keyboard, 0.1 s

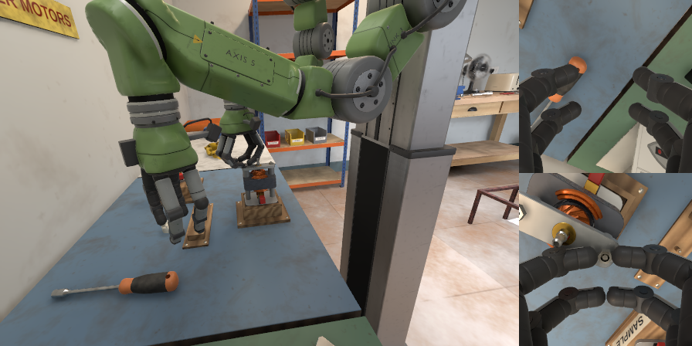R -60 213 590, 0 100 0, -80 0 -60, 10, tips 18 -13 130, 18 13 130, -18 8 128, -18 -8 128. L -135 193 306, 0 100 0, 63 0 -77, 45, tips 18 30 146, 18 -31 147, -18 -30 146, -18 30 147. Base. Camera 1174, -2 37 93, 100 6 0

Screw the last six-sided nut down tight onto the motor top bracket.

R> z5 ring 0 -1 -1 L> x1
